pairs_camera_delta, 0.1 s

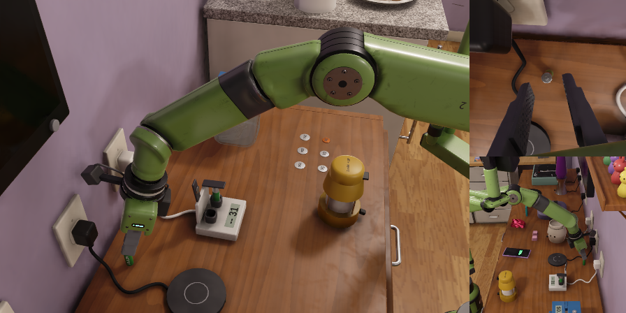R -181 146 772, -30 73 61, -9 -66 74, 36. Camera 1404, -1 -74 -67

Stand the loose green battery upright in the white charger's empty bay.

position x=-6 y=+15 z=+12
